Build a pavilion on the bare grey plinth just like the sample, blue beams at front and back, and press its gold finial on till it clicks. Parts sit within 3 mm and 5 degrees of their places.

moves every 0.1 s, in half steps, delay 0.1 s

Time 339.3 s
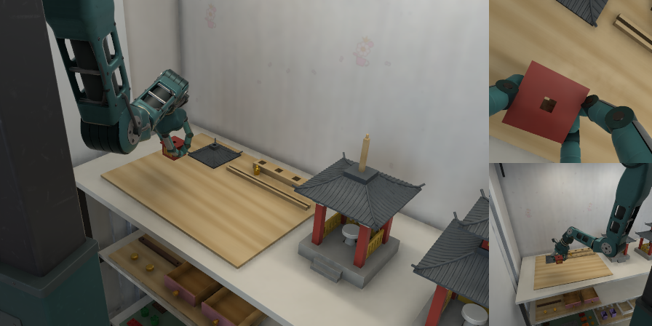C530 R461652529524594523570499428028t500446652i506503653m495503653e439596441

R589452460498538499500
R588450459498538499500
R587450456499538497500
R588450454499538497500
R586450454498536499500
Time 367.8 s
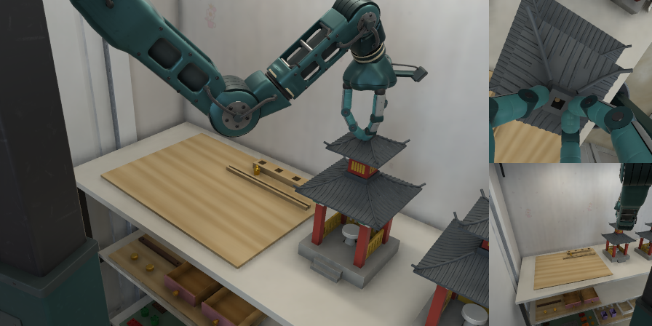C530 R558607462503599489431494427013t500468651i505503653m495503653e490586443

R497510501
R498506499
R498502499
hold
hold
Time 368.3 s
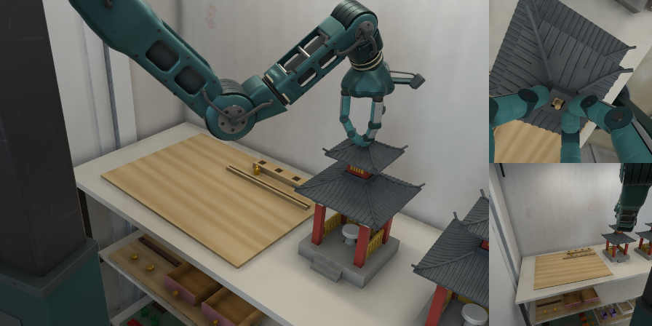C530 R558609462503599489432494427013t500468651i505503653m495503653e490586442

R497500501
R497502501
R497502501500498500500
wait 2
Rt500496500
Rt500488500
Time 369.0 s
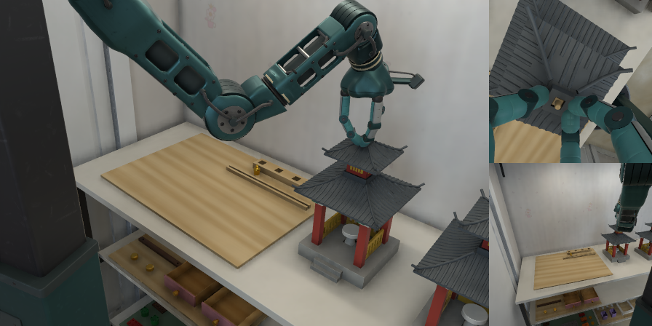C530 R558609462503599489432494427013t500467651i505503653m495503652e490587442

Rt500488500
R500500500t500488500
Rt500498501
Rt500502501
Rt500504501
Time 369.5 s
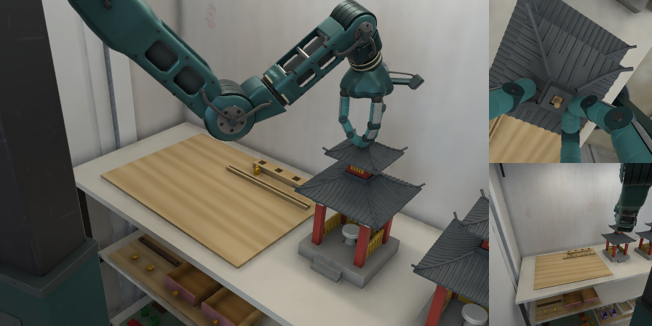C530 R557610462503599489432494427021t500455652i505503653m495503653e489587442

hold
hold
hold
R497500496
R494498495
R496486496
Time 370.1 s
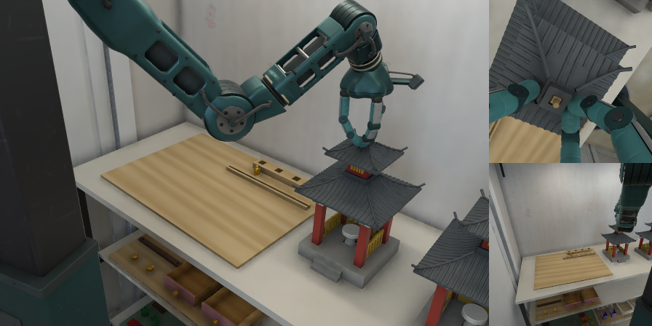C530 R557609462504599489432494427020t500457653i505503653m495503653e489587442

R498474499
R500468500
R500470500
R500482500
R500494500
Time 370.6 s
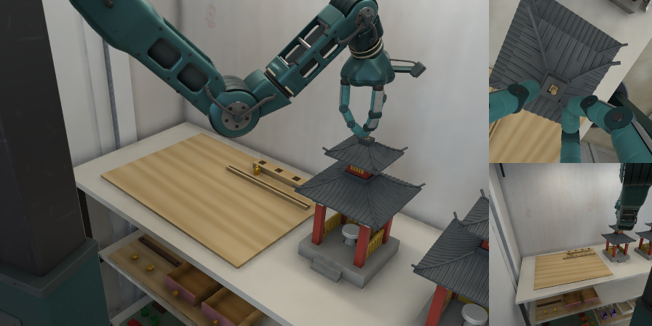C530 R557603461504599489432494427020t500457653i505503653m495503653e492584443

hold
hold
Rt500511500i492495494m507496495
Rt500505503i502501499m498501500
Rt500506503
Rt500506503
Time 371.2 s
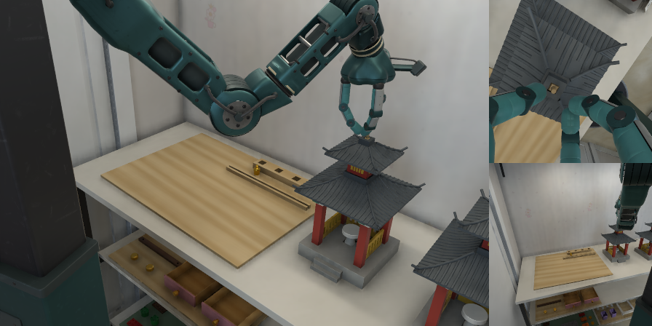C530 R557603461503599489432494427019t500463655i507504653m493504653e492584443

Rt500508502
Rt500510501
Rt500512499
Rt500514498
Rt500514497
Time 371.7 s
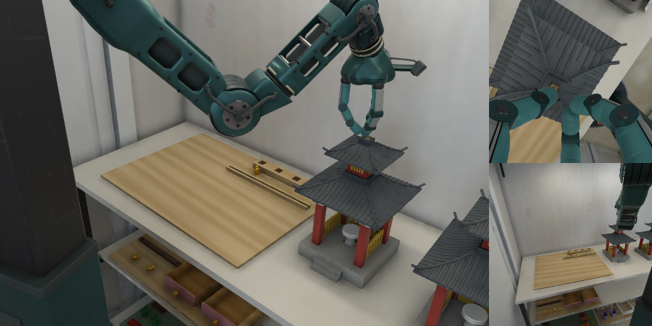C530 R557603461503599489432494427008t500480656i508504653m492504653e492584443

Rt500511497
hold
hold
R491490513500498500500
R482484531503494499500
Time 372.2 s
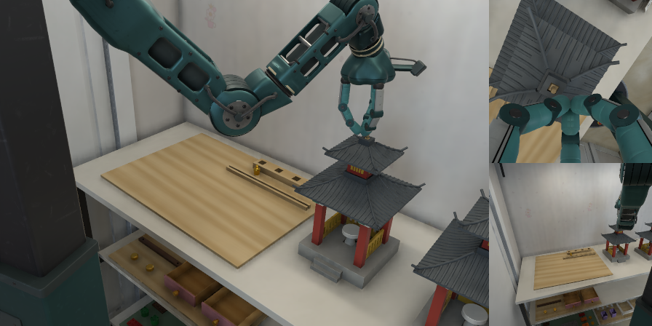C530 R556602462503599489433494426001t500490653i508504653m492504653e492584443

R470496559504490496500
R459516578506486496500
R453528586507484495500
R453532589507484495500
R453534589509484496500
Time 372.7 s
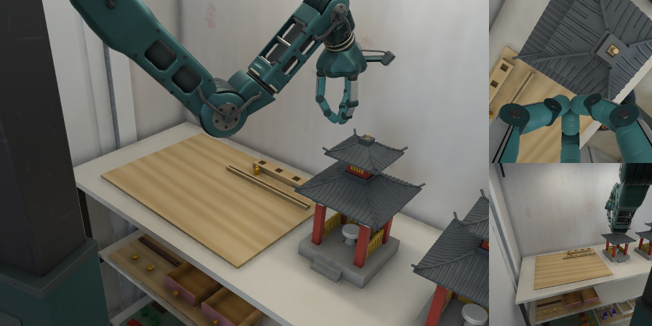C530 R547605480508599494441500419001t500490653i508504653m492504653e486588449

R454534587509484496500
R454534587509484496500
R454534587509484496500
R454534587507484495500
R454534587507484495500
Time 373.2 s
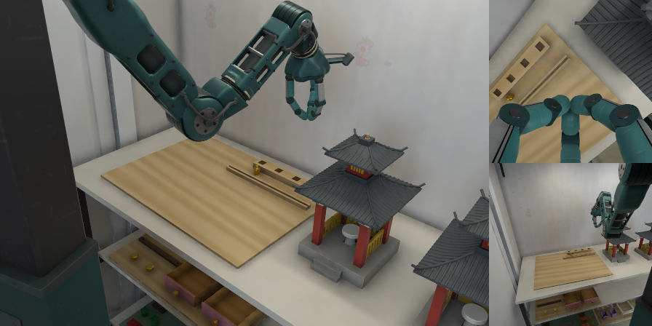C530 R535614504513599503454508412001t500490653i508504653m492504653e474594455

R454534587509484496500
R453534586509484496500
R454534587509484496500
R454534587509484496500
R455534585509484496500
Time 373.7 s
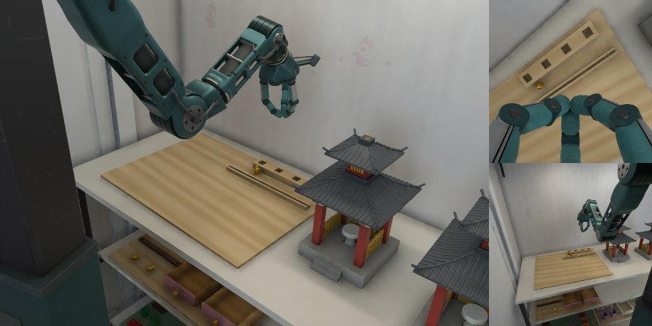C530 R521625530516598512470517406001t500490653i508504653m492504653e465596462

R457536581509486496500
R467536562506490496500
R479532538504492497500
R491518518
hold
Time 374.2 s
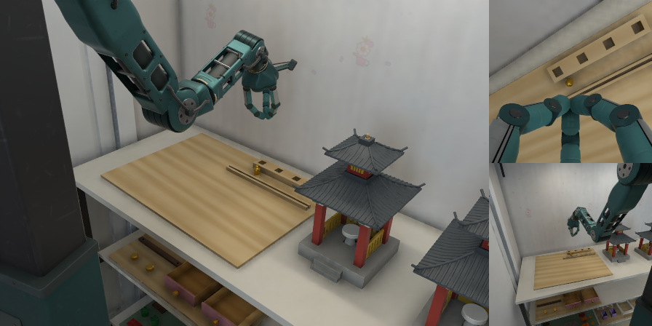C530 R513633545517597518479521405001t500490653i508504653m492504653e461595466

R501500498503500499500
R501500498
hold
hold
R500508500
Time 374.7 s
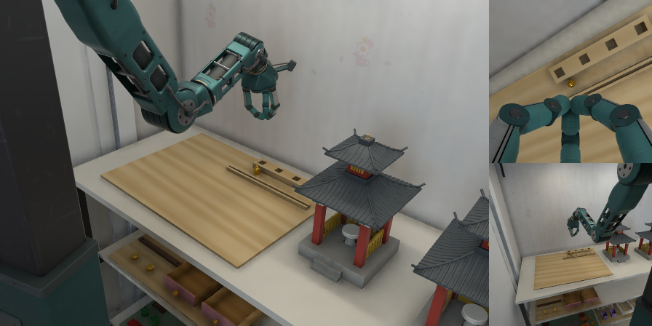C530 R513633545518597519479522405001t500490653i508504653m492504653e461595465

R500520500e500518500
R500532500e502536501
R500544500e502544501
R502552501e500542500
R500548500e500540500
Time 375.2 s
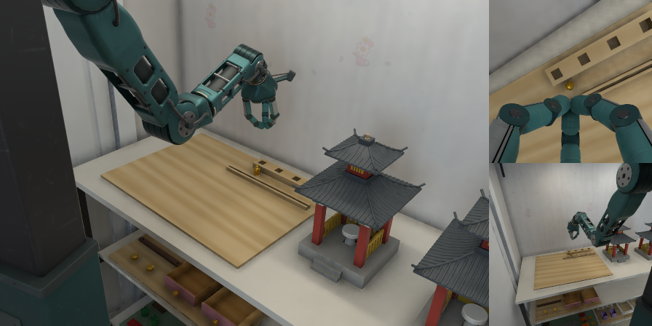C530 R513641545518597519479522405001t500490653i508504653m492504653e461601465

R500542500e500540500
R498540499e500540500
R498540499e500540500
R500538500e500540500
R500538500e502540501
